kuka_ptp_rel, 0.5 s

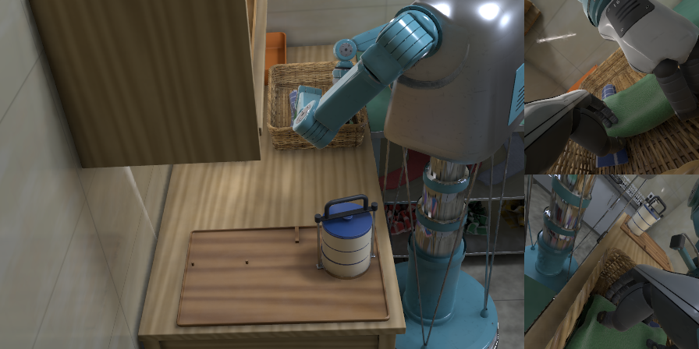R joints 45 20 -72 71 79 -66 -79, 378 -58 52, 7 -8 -99, -47 87 -11, 27, tips 16 25 124, 21 68 125, 4 68 125. L joints 37 20 -70 76 28 -31 20, 470 17 51, 9 -11 -99, -74 66 -15, 28, tips 15 -26 125, 21 -67 125, 4 -70 125. Torso joints 453. Base. Camera -557 1360 1221, 53 -57 -63, -77 -63 -7

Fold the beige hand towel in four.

R: PTP_REL {A1 0.60, A2 1.29, A3 1.76, A4 3.40, A5 2.75, A6 -2.20, A7 1.11}
R: GRIP(36.4)
R: SET_thumb({thumb_x 0.2, thumb_y -3.0, thumb_z -0.1})
R: SET_index({index_x 0.0, index_y 2.9, index_z 0.0})
R: SET_middle({middle_x 0.0, middle_y 2.9, middle_z -0.1})
L: PTP_REL {A1 2.09, A2 1.96, A3 0.22, A4 6.27, A5 1.60, A6 -8.32, A7 0.79}
L: GRIP(37.0)
L: SET_thumb({thumb_x 0.6, thumb_y 4.1, thumb_z 0.2})
L: SET_index({index_x 0.0, index_y -3.6, index_z 0.0})
L: SET_middle({middle_x 0.0, middle_y -1.4, middle_z 0.3})
